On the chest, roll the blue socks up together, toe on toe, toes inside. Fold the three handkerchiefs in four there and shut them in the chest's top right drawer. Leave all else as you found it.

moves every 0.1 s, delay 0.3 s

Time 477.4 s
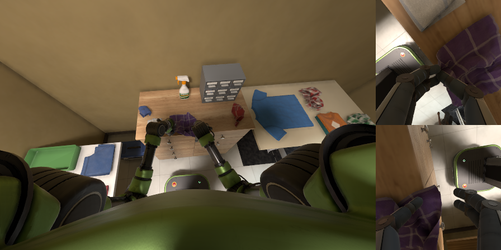C563 R517704334500600500501500400054t500464645i512535647m488535647e558653240 L473695338507599512556486582000t500506645i512495647m488497646e442654233

R503507495523500500500
R503508495523500500500
R503509495523500500500
R502509496524500500500
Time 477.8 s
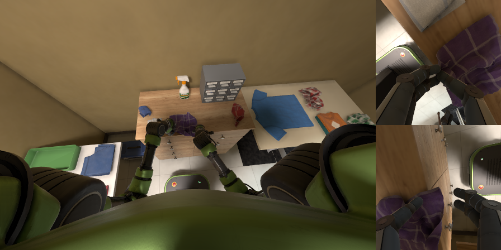C563 R519704334500597523500523403054t500464645i512535647m488535647e565651231 L473695338507599512556486582000t500506645i512495647m488497646e442654233

R502509497524500500500
R501509498524500500500
R501509499524500500500
R501509500523499500500
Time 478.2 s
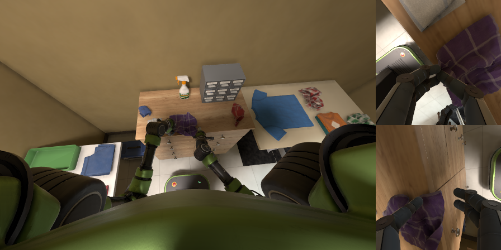C563 R520707334501589546499546411054t500464645i512535647m488535647e572649226 L473695338507599512556486582000t500506645i512495647m488497646e442654234

R500508500523499501500
R500507501522499501500
R499506501522499501500
R499506502521499500500
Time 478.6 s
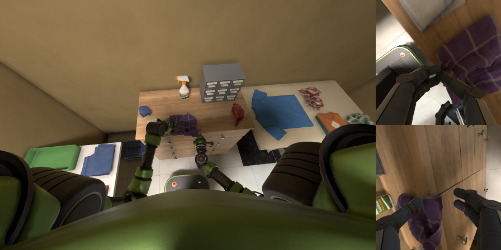C563 R520710334502574567499567426054t500464645i512535647m488535647e576648227 L473695338507599512556486582000t500506645i512495647m488497646e442654234

R499505503520500500500
R499504504519500500500
R498503504517500500500
R499502503512500500500
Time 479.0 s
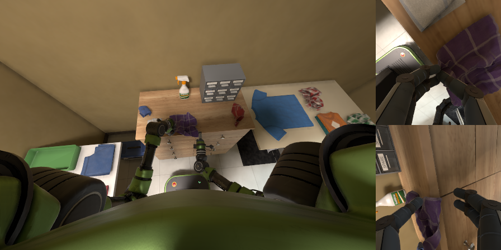C563 R521712335501556583500583444054t500464645i512535647m488535647e575649231 L473695338507599512556486582000t500506645i512495647m488497646e442654234

hold
R500500500
hold
hold
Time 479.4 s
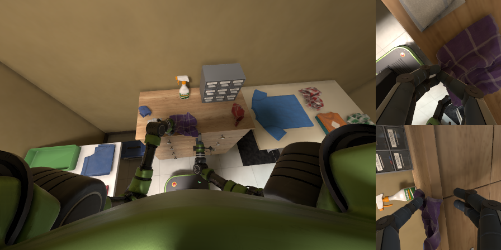C563 R520713336501540592500592460054t500464645i512535647m488535647e570651235 L473695338507599512556486582000t500506645i512495647m488497646e442654234

hold
R497499500t500505500i500495500m500495500
R494499501
R492498502t500505500i500495500m500495500
R491498502t500505500i500495500m500495500
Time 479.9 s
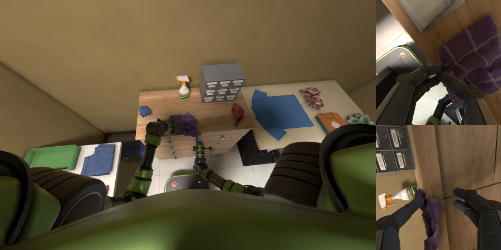C563 R520713336501538593500593462054t500464645i512535647m488535647e569652236 L473695338507599512556486582000t500506645i512495647m488497646e442654234

R493498501t500505500i500495500m500495500
R495498500t500505500i500495500m500495500
R497498499t500505500i500495500m500495500
Rt500505500i500495500m500495500
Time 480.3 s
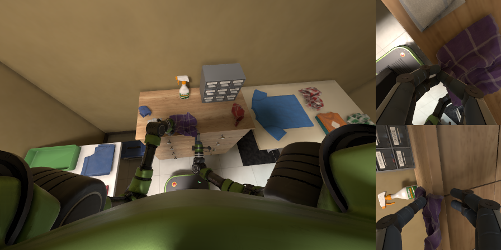C563 R518713337501538593500593462041t500470645i512528647m488528647e568652237 L473695338507599512556486582000t500506645i512495647m488497646e442654234

R499497499t500505500i500495500m500495500
Rt500505500i500495500m500495500
Rt500505500i500495500m500495500
R500498498t500505500i500495500m500495500
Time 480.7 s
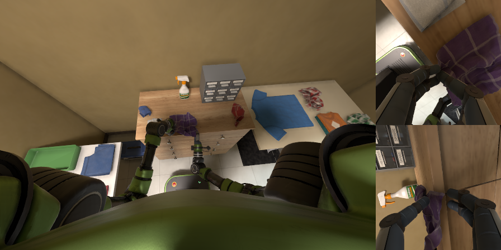C563 R517712337501538593500593462029t500477645i512523647m488523647e568652238 L473695338507599512556486582000t500506645i512495647m488497646e442654234

Rt500505500i500495500m500495500
Rt500505500i500495500m500495500
R500498498t500505500i500494500m500495500
Rt500505500i500494500m500494500
